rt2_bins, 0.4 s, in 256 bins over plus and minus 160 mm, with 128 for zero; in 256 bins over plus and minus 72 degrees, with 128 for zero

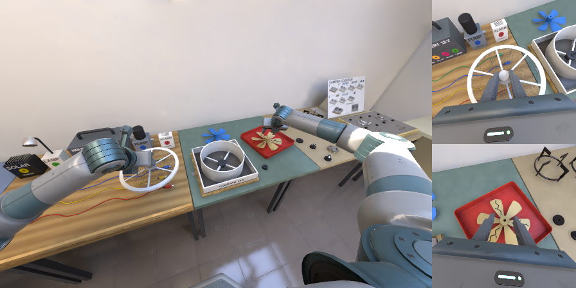R 739 -582 67, 53 -28 -80, -46 -89 0, 54. L 612 112 156, 60 -14 -78, -23 -97 0, 31. Camera 136 -29 609, 72 -24 -65, -32 -95 0

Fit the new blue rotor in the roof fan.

0 156 189 141 128 128 139 147 128 128 128 128 128 128 214
